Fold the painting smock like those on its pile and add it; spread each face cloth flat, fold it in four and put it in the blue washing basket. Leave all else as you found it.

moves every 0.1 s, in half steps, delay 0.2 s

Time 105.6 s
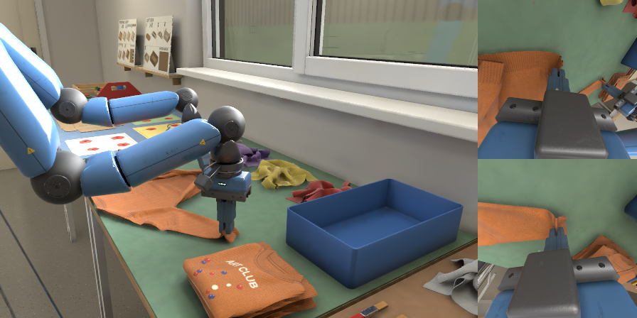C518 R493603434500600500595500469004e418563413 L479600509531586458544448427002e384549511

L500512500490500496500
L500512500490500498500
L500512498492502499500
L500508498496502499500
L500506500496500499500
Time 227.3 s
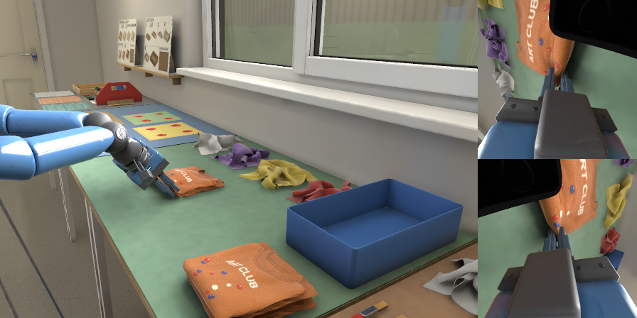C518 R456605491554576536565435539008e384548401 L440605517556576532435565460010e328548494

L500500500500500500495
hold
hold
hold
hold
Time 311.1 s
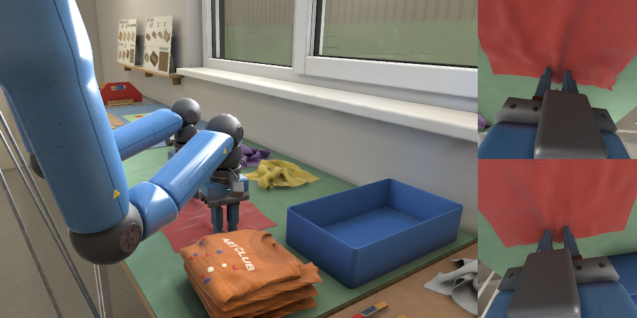C518 R492608438500600500589500547025e452568372 L467608487500600501411500453026e397568454

R500504500500500500493 L500506500500500500492
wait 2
R500504500500500502504
L500504500
hold
R500504500500500500494 L500506500498500500494
hold
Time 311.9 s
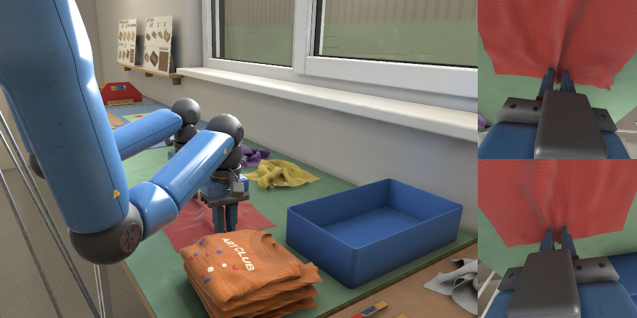C518 R492608438500600500589500547019e452568372 L467608487500600501411500453018e396568454

R500502500500500500493
R500502500500500500504
R500504500
hold
R500504500500500500496 L500506500500500500496
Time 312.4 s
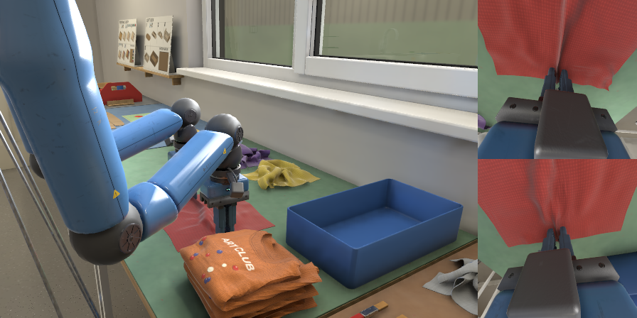C518 R492608438500600500588500547013e452568372 L467608487500600500411500453012e396568454

hold
R500504500500500502495 L500506500500500502496
hold
L500506500500500500497
hold
R502502500
hold
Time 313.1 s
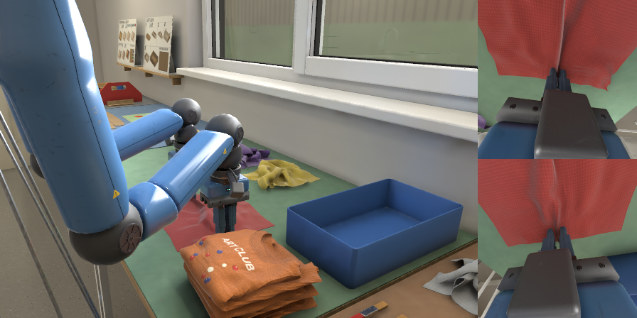C518 R491608438500600500588500547013e452568372 L467608487500600500412500453007e397568454

R500504500500500500495
hold
R500502500
hold
hold
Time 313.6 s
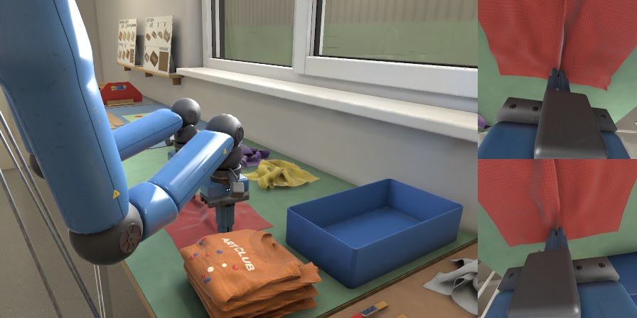C518 R492608438500600500588500547003e452568372 L467608487500600501412500453003e396568454

hold
hold
hold
R500504500
hold
hold
R500502500
hold
hold
hold
R500504500
hold
hold
R500502500
hold
hold
hold
hold
R500504500
hold
hold
R500502500
L500508500
hold
L500506500
hold
R500504500
hold
R500502500
hold
hold
hold
hold
hold
R500504502
hold
hold
R502502500
hold
hold
R500504500
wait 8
R502498500500500498500 L500500500500500498500
R504492503503500496500 L500494500501500496500
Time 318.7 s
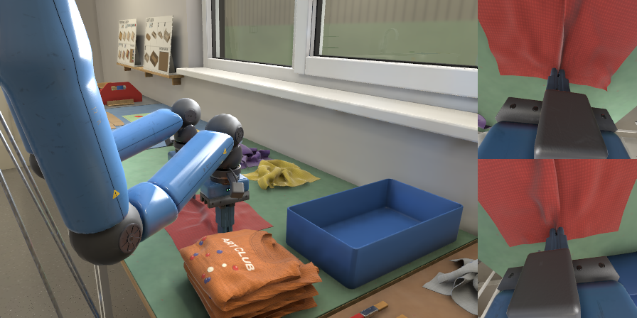C518 R492608438500600500588500547003e452568372 L467608487500600501412500453003e397568454

R504484503505500493500 L502484502503500492500
R506476501506500489500 L502474502506500489500
R506470501506500487500 L502472502506498489500
R506470503506500487500 L502470502506498489500
R509470505506500489500 L505470505506500489500
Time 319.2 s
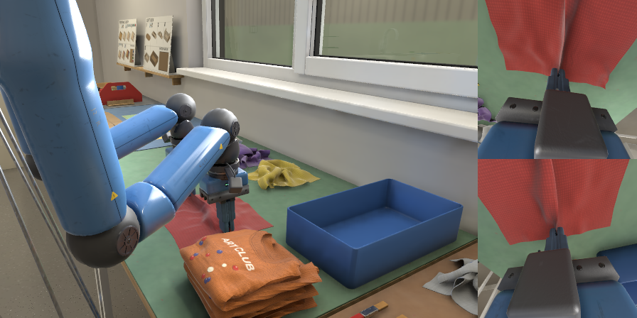C518 R493604439506600503588493546003e451568370 L467604487506600503412507453003e394569453

R513468508506498489500 L509470507506500489500
R517466511506498487500 L513466508506498487500
R519464511508498487500 L515464508508498487500
R521462511508498487500 L517462511508498487500
R520462513506498487500 L519462511508498485500
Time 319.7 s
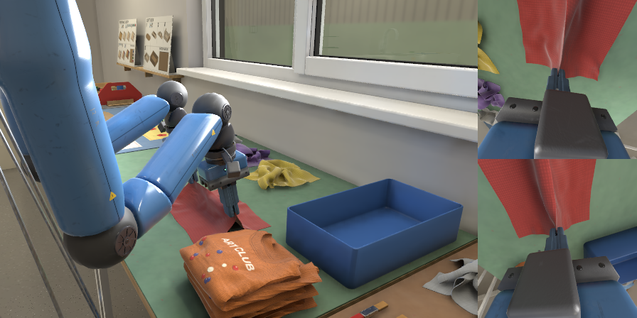C518 R496595441518598510586480547003e450568370 L469595489518598509414520453003e392569452

R522464514506498485500 L520464513508498487500
R524466516508498485500 L520466513506498487500
R526466518508498487500 L524464514506498485500
R530464519508498487500 L526464514508498485500
R533464519508498485500 L528464516510498485500
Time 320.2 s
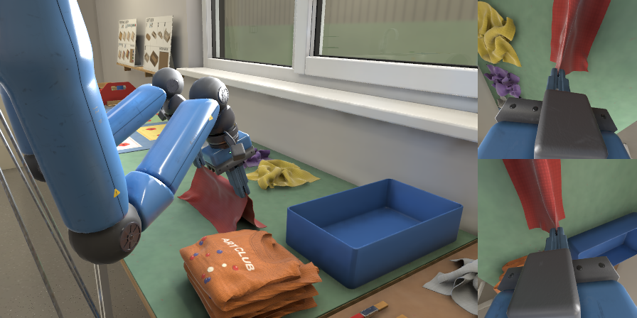C518 R502585445530594517582465546003e451568372 L475585492530594517419534453003e394569452

R535464522511498483500 L531466519510496485500
R535466522508496485500 L530468519508496487500
R531472519508498487500 L528470516506498487500
R524480514505498491500 L520478513505498491500
R515486508503498492500 L513486508505498493500
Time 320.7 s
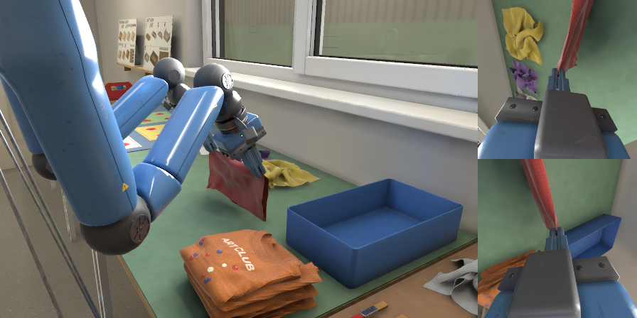C518 R512575450542587525575451545003e453567376 L483576497542587525425549455003e397568454

R507492505 L506492503503500496500
hold
hold
hold
hold
